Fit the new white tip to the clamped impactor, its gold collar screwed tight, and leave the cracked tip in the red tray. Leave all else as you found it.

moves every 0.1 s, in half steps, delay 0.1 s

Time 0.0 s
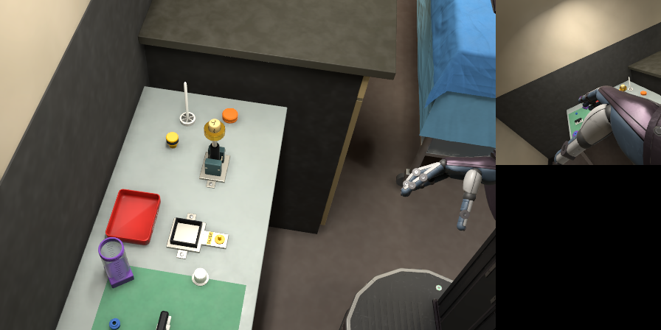C555 R585694364444547432425506566080t513490603i518589604m503590605r489590602l476588586e619646438

hold
B503501500
B512502500
B525505500
B537507501
B547509501
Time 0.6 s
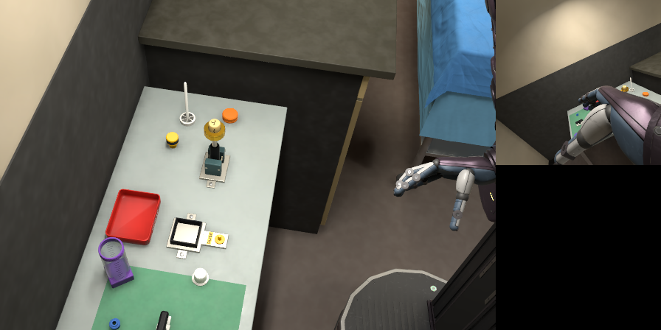C555 R580693364444547432425506566080t513490603i518589604m503590605r489590602l476588586e614646437

R489504496 B555510501
B560512500
B562512501
B561512501
B559511501
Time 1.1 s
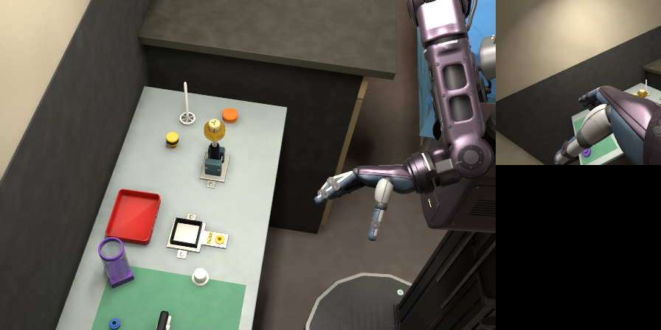C555 R547694358444547432425506566080t513490603i518589604m503590605r489590602l476588586e584646432

B553510500
R504498500 B546509501
B537507501
B525504500
B513502500
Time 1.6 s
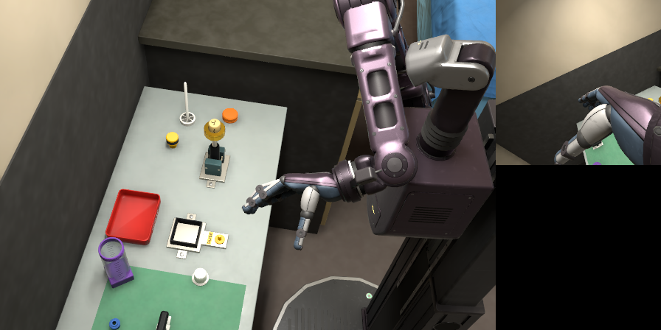C555 R520694354445548432425506565080t513490603i518589604m503590605r489590602l476588586e556646428

hold
hold
hold
hold
hold
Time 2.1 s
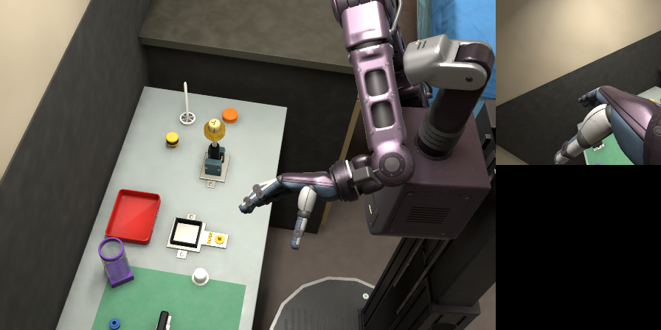C555 R520693354444547432425506565080t513490603i518589604m503590605r489590602l476588586e553646428

hold
hold
hold
hold
Rr500498500
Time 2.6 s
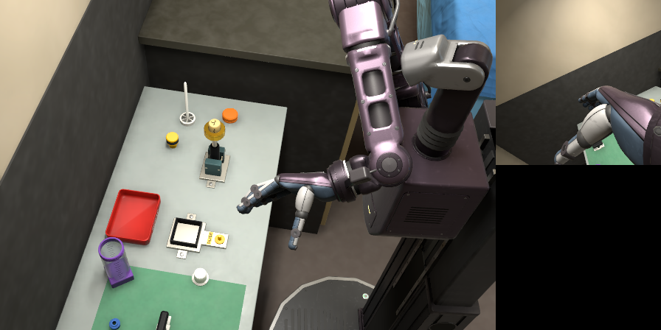C555 R520694354444547432425506565080t513490603i518589604m503590605r489590602l476588586e553646428

Ri501500500m501500500r500479500l501492504
Ri502500500r501454487l503466504
Rm502500500r502450465l506448486
Rr502468455l505457464
Rr501490469l503479463
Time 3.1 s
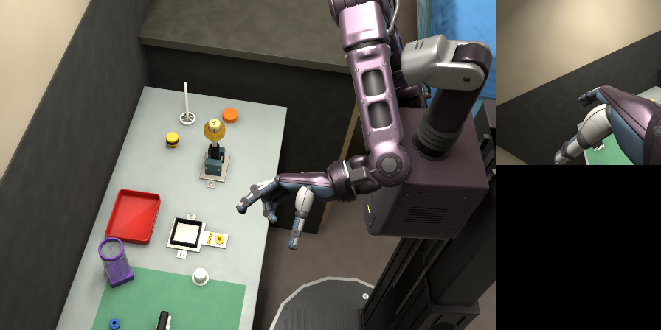C555 R520694354444547432425506565080t513490603i520589604m505590605r491538579l481542582e553646428

Rr501499486l500498480
Rr500500496l500500494
hold
R499502503498502496500l500500498
R493508510492504486500e491502515
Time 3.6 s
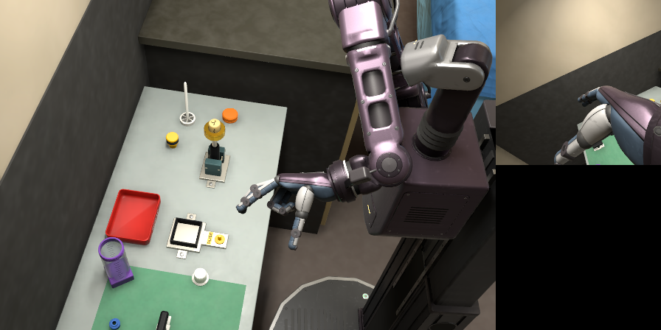C555 R520694354444547432425506566080t513489603i520589604m505590605r492534556l482532553e553646428

R489514520482510475500e485504531
R483522531472514462500l501500498e479508547
R483530540461520447500e473512562
R484536547449528435500e469520577
R487538550440536424500e465528590
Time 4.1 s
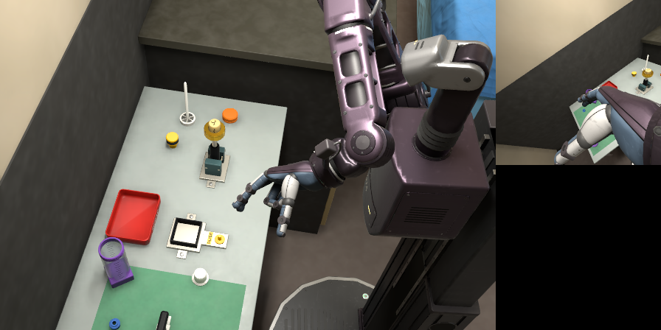C555 R516699361451548427441544568080t513489603i520589604m505590605r492534556l482533550e549648437

R490538551431544413500e465540603
R493532549419554402500e467550613
R493522549411564393500e473564621
R489508549406572386500e484576625
R477496552401580380500e495590627
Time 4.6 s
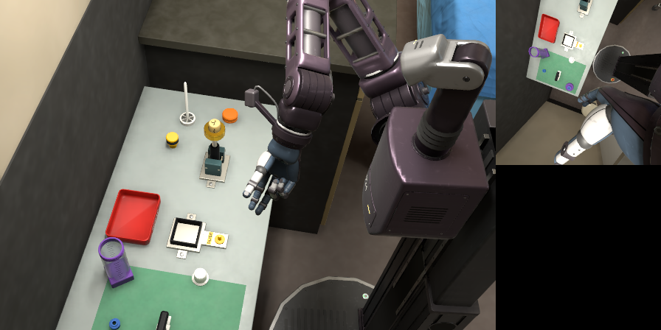C555 R514706374450534421530593521080t513489603i520589604m505590605r492534556l482533550e541658463

R457488561396588374500e508600626
R435486579394596370500e525608620
R414492602393600368500e543610612
R399510628393602368500
R394536656394606370500
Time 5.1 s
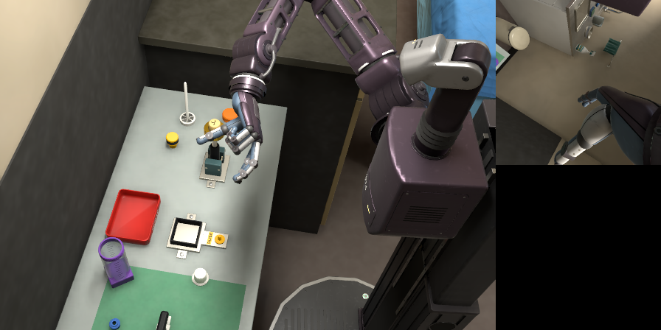C555 R498704396429540442560490420080t513489603i520589604m505590605r492534556l482533550e544683494

R403568681396608375500
R427600695402606384500
R455628699408604392500
R489644691417600401500
R523650676425596411500
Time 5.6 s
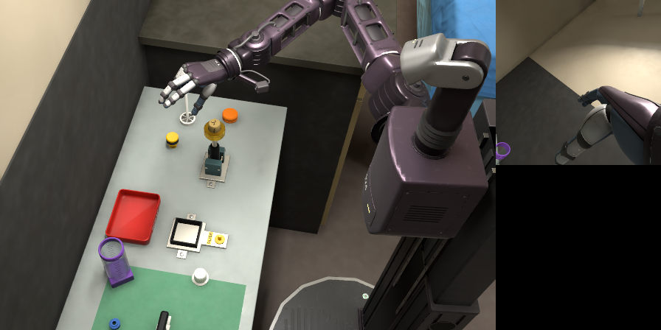C555 R479728444442569456437428470080t513489603i520589604m505590605r492534556l482533550e566708512

R550646653436588421500
R566634624448578431500
R572614597457566443500
R567590571467554456500
R553564546477540469500
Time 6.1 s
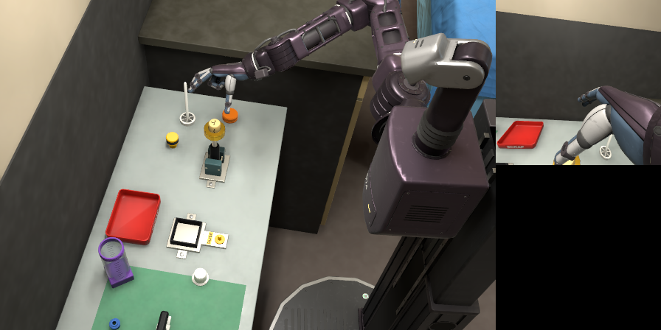C555 R493763478458578453416485552080t513489603i520589604m505590605r492534556l482533550e589718515

R535538524487524480500
R515516509
R503504501
R499500498502500499500
hold
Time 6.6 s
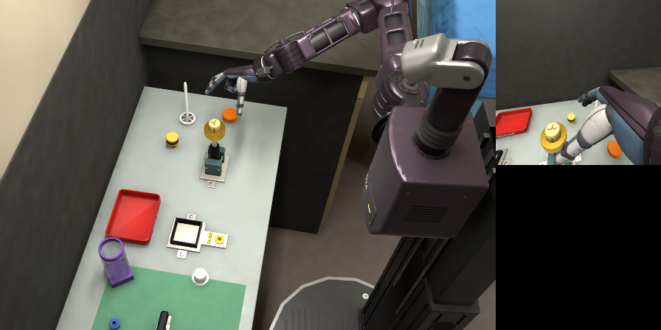C555 R500770484460579453424500565080t513489603i520589604m505590605r492534556l482533550e595719515

hold
hold
hold
R498498495
hold
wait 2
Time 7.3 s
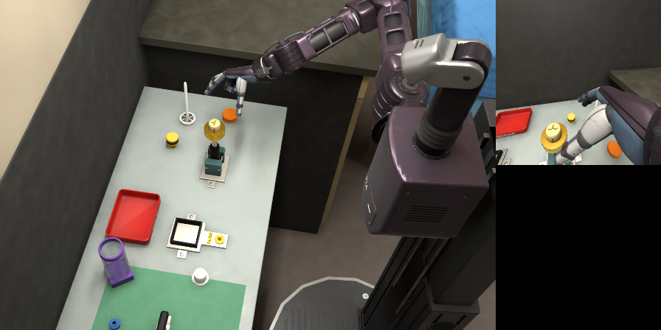C555 R499770483460579453424500565080t513489603i520589604m505590605r492534556l482533550e595719515

R497500493506500495500t500505501i500495501m500495500
R494500485514500487500
R488502479522500481500
R488502477527500477500
R487502475528500474500
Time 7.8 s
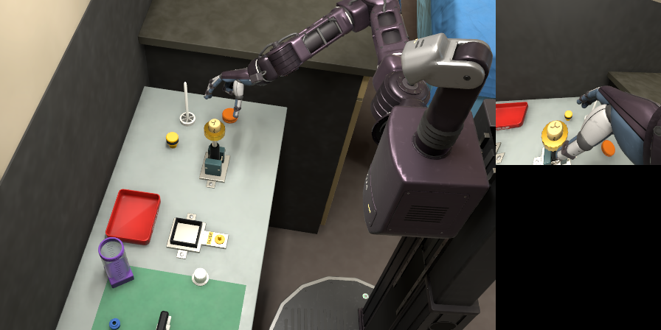C555 R498770481468587462424500565077t513494604i520584605m505585605r492534556l482533550e589718515

R486502473530500474500
R486504473530500474500
R486504473531500475500e413478482
R487502475529500476500e415474476
R488502477527500477500
